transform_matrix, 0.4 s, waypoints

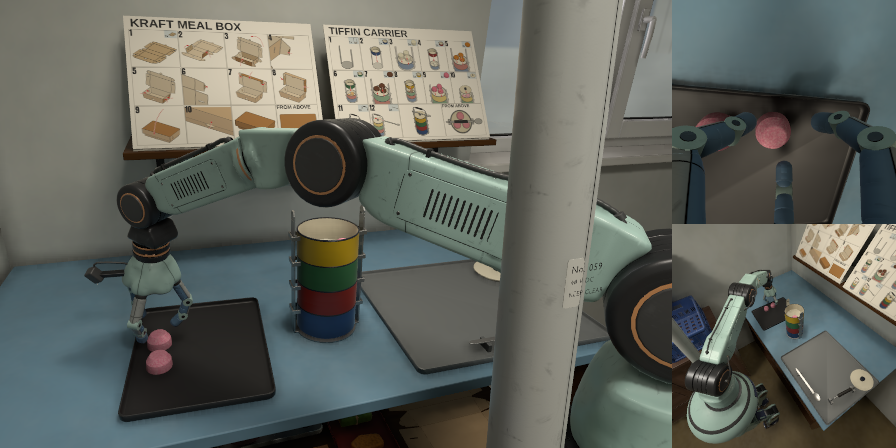R 515 506 53, 14 9 -99, 89 -45 9, 60, tips 0 -38 146, 33 19 146, -32 19 146. Base. Camera -277 431 545, 88 -31 -37, -32 -95 3
matrix: 0.436 0.889 0.144 0.515 0.888 -0.450 0.091 0.506 0.146 0.088 -0.985 0.053; gripper: 0.060; thumb: 0.000 -0.038 0.146; index: 0.033 0.019 0.146; middle: -0.032 0.019 0.146
base: 0.000 0.000 0.000

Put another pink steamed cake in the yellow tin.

matrix: 0.436 0.888 0.145 0.515 0.888 -0.450 0.092 0.505 0.147 0.089 -0.985 0.029; middle: -0.033 0.019 0.146
